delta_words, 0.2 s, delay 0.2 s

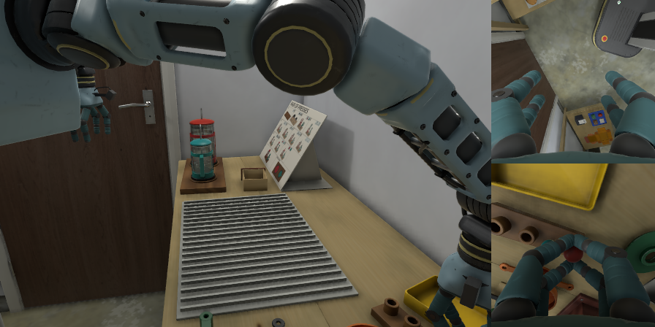R 305 380 340, 0 100 0, 68 0 -73, 0, tips 19 -4 130, 19 6 131, -19 5 130, -19 -5 130. L -455 202 899, 0 100 0, -18 0 -98, 80, tips 19 48 131, 19 -48 131, -19 -48 131, -19 48 131. Base. Camera 1201, 0 32 95, 100 1 0

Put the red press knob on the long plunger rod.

R left 48 up 47 away 71 ccw 14t500525484i500463471m500467475r500533474 L left 1 near 1 tipaway 0 open 1t500500500i500500500m500500500r500500500 B500500500
